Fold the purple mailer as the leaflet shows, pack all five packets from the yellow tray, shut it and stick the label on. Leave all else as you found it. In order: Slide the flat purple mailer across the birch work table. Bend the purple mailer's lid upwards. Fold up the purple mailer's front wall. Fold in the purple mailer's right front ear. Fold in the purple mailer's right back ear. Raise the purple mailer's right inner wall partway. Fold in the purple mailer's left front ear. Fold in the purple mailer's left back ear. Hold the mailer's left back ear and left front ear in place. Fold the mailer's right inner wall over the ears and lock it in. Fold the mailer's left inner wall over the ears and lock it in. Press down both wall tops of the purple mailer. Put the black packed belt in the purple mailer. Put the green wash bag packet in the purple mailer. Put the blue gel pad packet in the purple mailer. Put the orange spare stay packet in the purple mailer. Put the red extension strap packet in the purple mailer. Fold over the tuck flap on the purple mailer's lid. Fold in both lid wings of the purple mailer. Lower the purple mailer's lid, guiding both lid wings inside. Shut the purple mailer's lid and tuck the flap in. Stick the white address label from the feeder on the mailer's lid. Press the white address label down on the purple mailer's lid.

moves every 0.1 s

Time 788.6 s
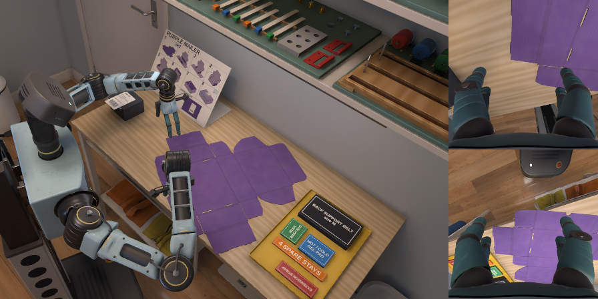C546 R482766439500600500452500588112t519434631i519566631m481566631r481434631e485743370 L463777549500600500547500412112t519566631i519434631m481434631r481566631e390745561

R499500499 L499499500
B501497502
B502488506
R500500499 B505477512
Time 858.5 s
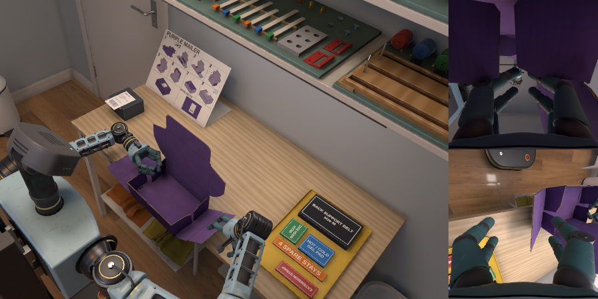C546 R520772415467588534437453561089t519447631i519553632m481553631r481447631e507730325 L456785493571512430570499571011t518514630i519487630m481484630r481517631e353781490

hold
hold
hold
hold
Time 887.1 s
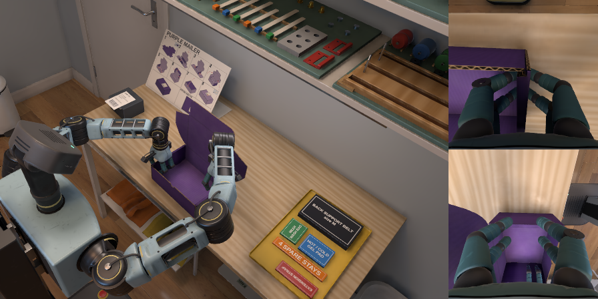C546 R515775470500600500432500427035t518477631i519528631m481533631r481471631e508716393 L460802509500600499427501568003t519509628i519490627m481489629r481508627e383753506

Rt500505500i500495500m500495500r500505500
Rt500505500i500495500m500495500r500506500
Rt500505500i500495500m500495500r500506500
Rt500505500i500495500m500494500r500506500
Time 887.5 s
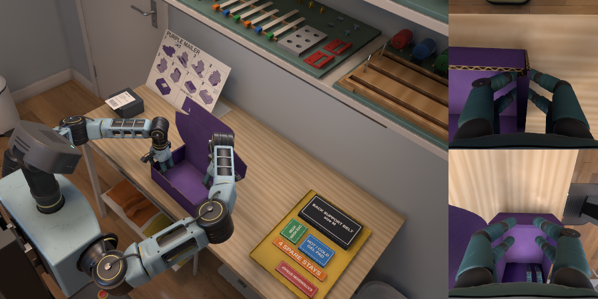C546 R515775470500600500432500427023t518483631i519522631m481528631r481477631e508716393 L459802509500600499427501568003t519509628i519490627m481489629r481508627e383753506

Rt500505500i500495500m500494500r500506500
Rt500505500i500495500m500494500r500506500
Rt500505500i500495500m500494500r500506500
Rt500505500i500495500m500494500r500506500 Lt500489495i500520489m500521489r500481489
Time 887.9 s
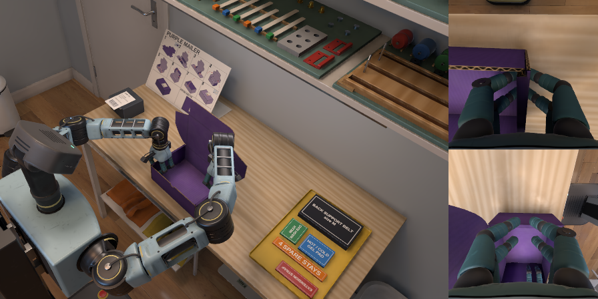C546 R515775470500600500432500427011t518489631i519517631m481521631r481484631e508716393 L459802509500600499427501568003t519509628i519490627m481489629r481508628e383753506

Rt500505500i500495500m500494500r500506500 Lt500497498i500506497m500506497r500494497
Rt500505500i500495500m500494500r500506500 Lt500501500i500499500m500499500r500501500
Rt500505500i500495500m500494500r500506500 Lt500503500i500497500m500497500r500503500
Ri500495500m500494500r500506500 Lt500505500i500495500m500495500r500506500
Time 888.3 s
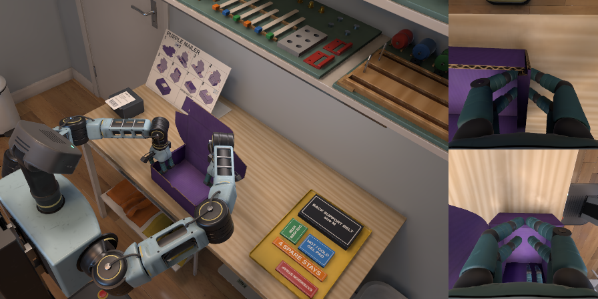C546 R515775470500600500432500427000t518495631i519511631m481515631r481491631e508716393 L459802509500600499427501568009t519512628i519487628m481486629r481511628e383753506

Ri500495500m500494500r500506500 Lt500513502i500487502m500488501r500514502
Ri500495500m500494500 Li500486503m500488502r500514503
Ri500494500m500494500 Li500490503m500491502
Rm500494500 Lt500504501
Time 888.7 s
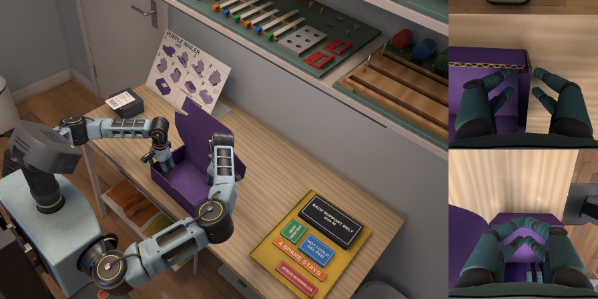C546 R515775470500600500432500427000t518495632i519508632m481509632r481495632e508716393 L459802509500600499427501568033t519524630i519475630m481475631r481524631e383753506

Rt500503499i500495498m500496498r500505498 Lt500502501
Rt500504498i500495497m500496497
Rm500497498r500505498
Ri500494497m500495498r500505498 L499496499
Rt500504498i500493497m500494498r500506497 L499484499
L499469500
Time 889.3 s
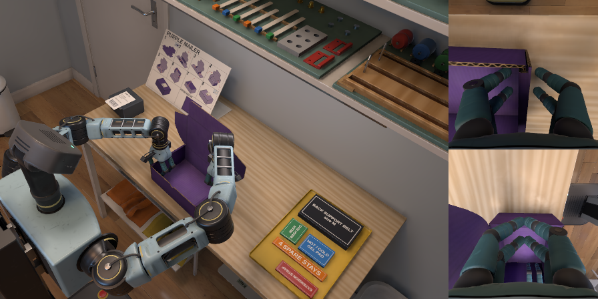C546 R515775470500600500432500427000t518495631i519508632m481508631r481496631e508716393 L459801509500600499427501568035t519526631i519474631m481474631r481525631e383753506

Ri500494497 L499459500
Rt500503499r500505498 L499454500
Rm500495498 L499452500
L499455499e506476504
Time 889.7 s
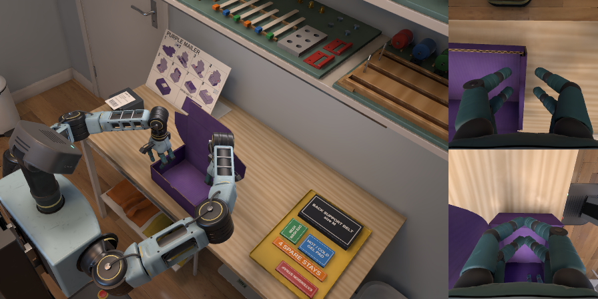C546 R515775470500600500432500427000t518495631i519508631m481508631r481496631e508716393 L459788509500600499427501568035t519526631i519474631m481474631r481525631e384748507

Ri500495498 L499467499
hold
hold
Rt500503499r500504498
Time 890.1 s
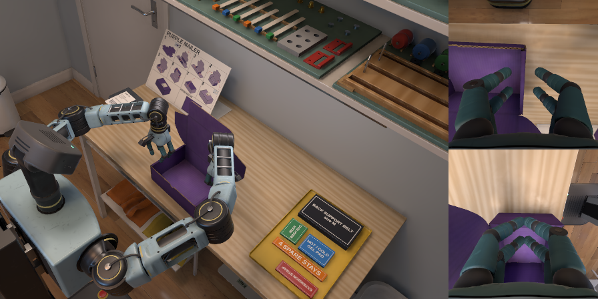C546 R515775470500600500432500427000t518495631i519508631m481508631r481496631e508716393 L459780509500600499427501568035t519526631i519474631m481474631r481525631e384743508

hold
hold
R496516496500501500500t500502498 L501500502500513500500t500495500i500504500m500505500r500495500
R494531493500503500500 L502500505500527499500
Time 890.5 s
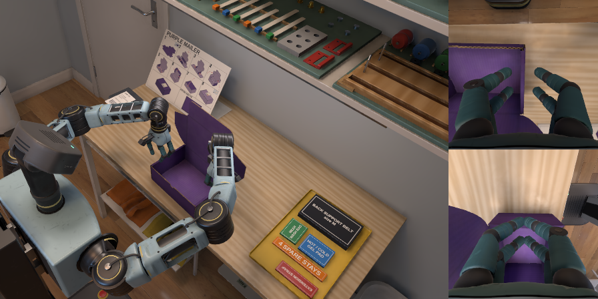C546 R514777469500600500431500427000t518495631i519508631m481508631r481495631e508716393 L459780509500600499431501572032t519523631i519475631m481476631r481524631e384743508

R494532493i500496498m500496498 L503500507500538499500t500495500i500504500m500505500
L503500508500543499500t500495500i500504500m500505500r500495500
L503500508500544500500t500495500i500504500m500505500r500496500
Ri500496498 L503500508501545500500t500495500i500504500m500505500r500496500
